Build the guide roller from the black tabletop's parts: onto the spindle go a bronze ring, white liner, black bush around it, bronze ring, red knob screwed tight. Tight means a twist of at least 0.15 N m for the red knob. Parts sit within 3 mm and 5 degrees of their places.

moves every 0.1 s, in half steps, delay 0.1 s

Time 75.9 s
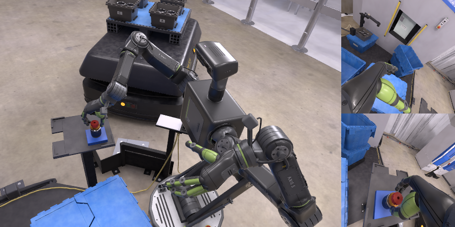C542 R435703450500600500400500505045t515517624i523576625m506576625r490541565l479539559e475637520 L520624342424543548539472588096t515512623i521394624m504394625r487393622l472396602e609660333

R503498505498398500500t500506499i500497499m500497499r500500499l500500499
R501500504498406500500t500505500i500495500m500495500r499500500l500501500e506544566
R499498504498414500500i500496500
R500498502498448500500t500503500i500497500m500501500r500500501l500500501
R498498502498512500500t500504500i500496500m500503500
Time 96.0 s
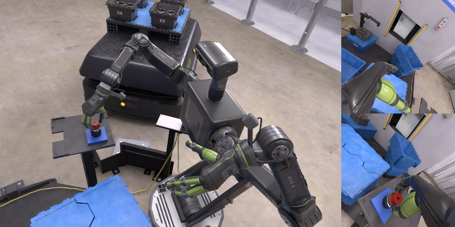C542 R436704451499600500436500423039t515520624i524574626m506574626r490541566l479539559e476648540 L520624342424543548539472588096t515512623i521394624m504394625r487393622l472396602e609660333

hold
hold
Ri500498500m500498500
R500500502500506498500t500504501i500494500m500495500
R498500502500512498500m500495500
R498500502500516500500t500505500i500494500m500494500
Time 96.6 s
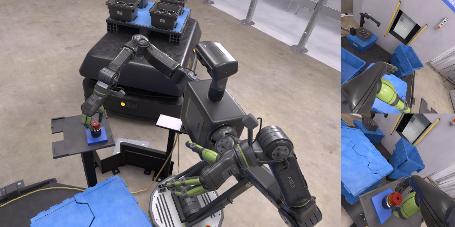C542 R435704451500600500440500420038t515520624i524572626m506573626r490540566l479539559e475650542 L520624342424543548539472588096t515512623i521394624m504394625r487393622l472396602e609660333

R500498502500520500500t500506500i500496500m500495500
R502498502500524500500t500506499i500498499m500498499
R500498502500530500500t501513497i499495498m499495497r500500497l500501498e504478487
R500498502500534500500t503520494i499492497m499491496l501500497
R500498502500536502500t504520494i499492498m499490496r500500497l501500497
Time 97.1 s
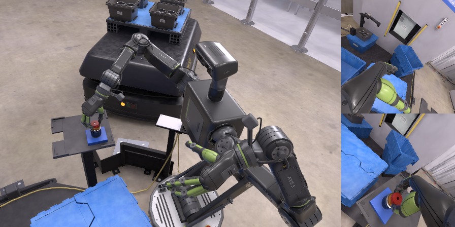C542 R435704451500600500424500434030t514524625i524567625m506569625r490540565l479539559e476647539 L520624342424543548539472588096t515512623i521394624m504394625r487393622l472396602e609660333

R500498502500538502500t504521495i499491498m500489497r500500497l501501498
R498498502500540500500t505520495i498491498l500500498
R498498502500540500500r499500497l500500498
R498498502500538500500l500500498
R500498502500528500500t506521494r500500497l500501498
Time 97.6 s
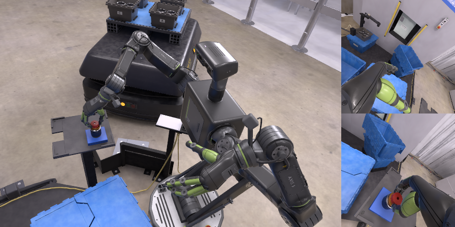C542 R435704450499600500406499465028t513524624i524566625m506568625r490540561l479540555e476642533 L520624342424543548539472588096t515512623i521394624m504394625r487393622l472396602e609660333

R500498502500518500500
R499498504500514500500
R499498504500514500500t508521494r500501498l500501498e501488486
R500498502500514500500
R500498502500514500500
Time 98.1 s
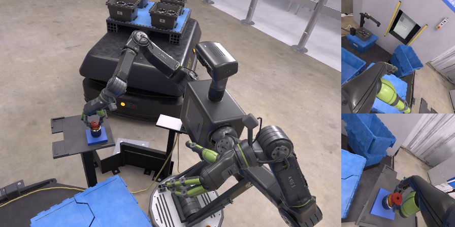C542 R435704450499600500402499482028t513524624i524566625m506568625r490541558l479541552e475640529 L520624342424543548539472588096t515512623i521394624m504394625r487393622l472396602e609660333

R500498502500496500500r499502499
hold
hold
hold
hold
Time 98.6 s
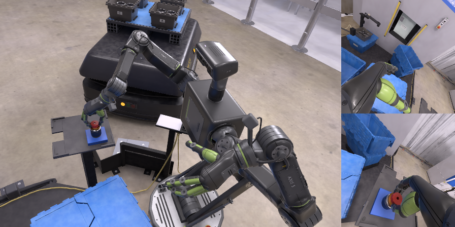C542 R435704451499600500402499483028t514524624i524566625m506568625r490543556l478541551e475639529 L520624342424543548539472588096t515512623i521394624m504394625r487393622l472396602e609660333

R500498502500516500500
R500498502500532498500
R498498502500538498500t508521494
R498498502500538500500
R500498502500540500500
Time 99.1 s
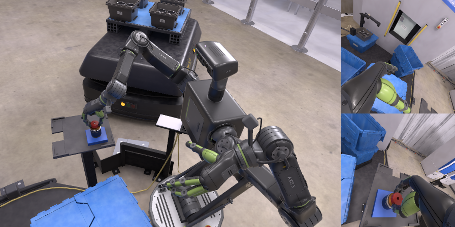C542 R434704450500600500400500504028t512524624i524565625m506568625r490543556l478541551e475638524 L520624342424543548539472588096t515512623i521394624m504394625r487393622l472396602e609660333

R500498502500538500500t510522494m499489496
R500498502500528500500
R500498502500492500500t512522494
hold
hold
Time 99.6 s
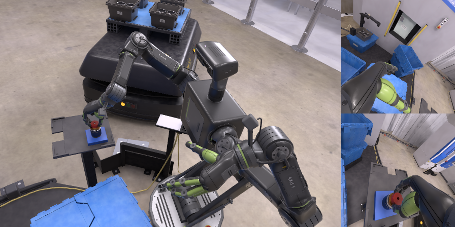C542 R434704450500600500402500518028t513524624i524565625m506568625r490543556l478541551e474637518 L520624342424543548539472588096t515512623i521394624m504394625r487393622l472396602e609660333

hold
hold
R500498502500512500500
R500498502498524500500
R500498502500528500500
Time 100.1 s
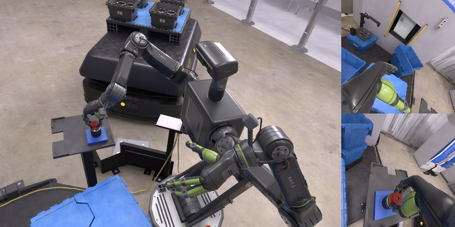C542 R434704450500600500402500522028t513524624i524565625m506568625r490543556l478541551e474637518 L520624342424543548539472588096t515512623i521394624m504394625r487393622l472396602e609660333

R500498502500526500500t512522494
R500498502500498500500
hold
hold
hold
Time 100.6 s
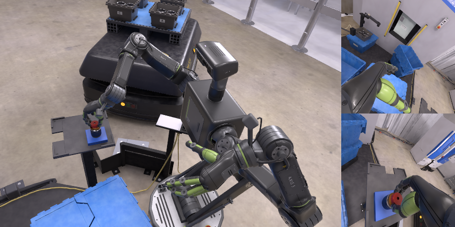C542 R434704451500600500404500528028t514524624i524565625m506568625r490543556l478541551e474637516 L520624342424543548539472588096t515512623i521394624m504394625r487393622l472396602e609660333

hold
R500498502500496500500t510519495m500491497
R500498502500492500500t504508499i499497500m500496499
R500498502498494500500t500499500i500501500m500501500
Rt500497500i500503500m500503500
Rt500496500i500505500m500505500
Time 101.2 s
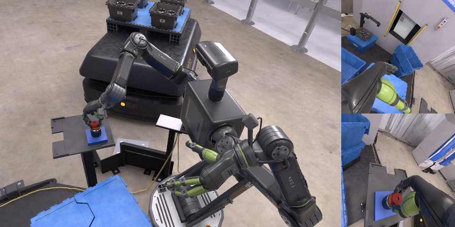C542 R434704450500600500403500524029t514523625i524566625m506568626r490543556l478541551e474637518 L520624342424543548539472588096t515512623i521394624m504394625r487393622l472396602e609660333

Rt501493500i500510500m500509500r500500503l500500502
Rt501495500i500508500m500506500r500499504l500499503
Rt501498500r500498507l501498506
hold
Rr500501503l500500503
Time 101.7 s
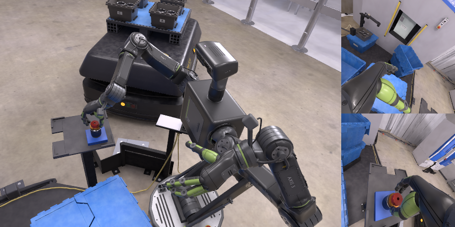C542 R434704450500600500403500523046t514516625i524576625m506577626r490541561l478540554e474637518 L520624342424543548539472588096t515512623i521394624m504394625r487393622l472396602e609660333

R502496502t500495500i500505500m501505500r500500502l500500502
R504484503r500500502l500500502
R505468505i500505500
R512454510496500501500t500491500i500509500m500508500r500499501
R522450514489500502500
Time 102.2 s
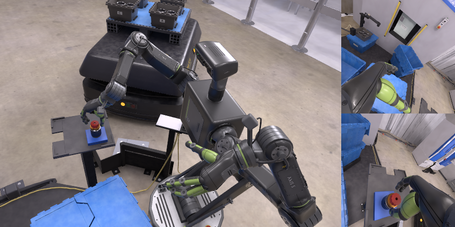C542 R434702450500600500403500523054t514512625i524581625m507582626r490541565l478539559e475636518 L519624342424543548539472588096t515512623i521394624m504394625r487393622l472396602e609660333

R527458519481500505500
R529468521472500507500
R534472525468500508500
R538470527468500508500
R540470526468500506500e531510573
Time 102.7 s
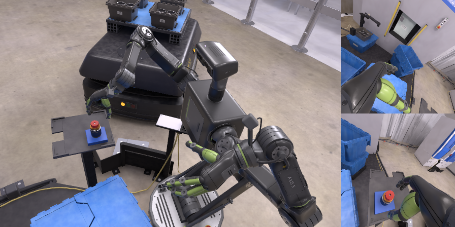C542 R442691454495598480403500524070t514504625i524589625m507589626r490540566l478540559e480635533 L520624342424543548539472588096t515512623i521394624m504394625r487393622l472396602e609660333

R536474523471500505500
R527478519479500504500
R518484513485500503500
hold
R502498502
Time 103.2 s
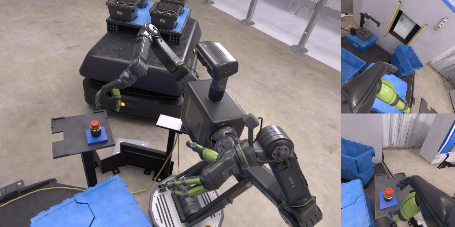C542 R449684458490591459403500524070t514504625i524589625m507589626r490540566l478540559e486638549 L520624342424543548539472588096t515512623i521394624m504394625r487393622l472396602e609660333

hold
hold
hold
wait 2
R498500502
hold
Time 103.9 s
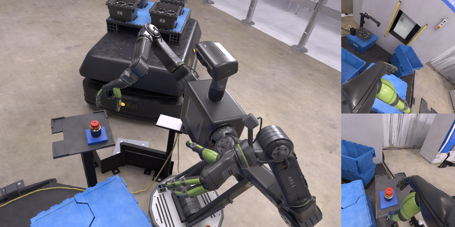C542 R450684459490590458403500524070t514504625i524589625m507589626r490540566l478540559e487639549 L520624342424543548539472588096t515512623i521394624m504394625r487393622l472396602e609660333

hold
hold
hold
hold
hold
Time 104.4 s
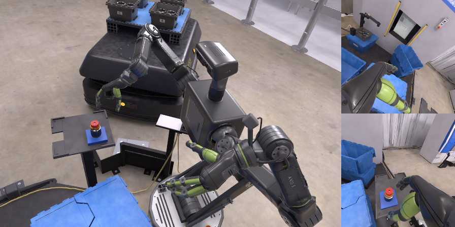C542 R450684459490590458403500524070t514504625i524589625m507589626r490540566l478540559e487639549 L520624342424543548539472588096t515512623i521394624m504394625r487393622l472396602e609660333

hold
hold
hold
hold
hold
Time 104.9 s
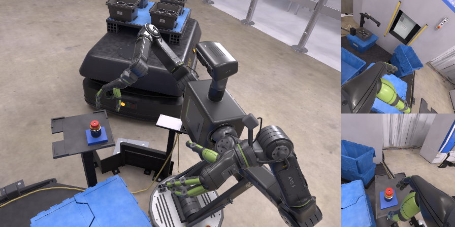C542 R450684459490590458403500524070t514504625i524589625m507589626r490540566l478540559e487639549 L520624342424543548539472588096t515512623i521394624m504394625r487393622l472396602e609660333

done
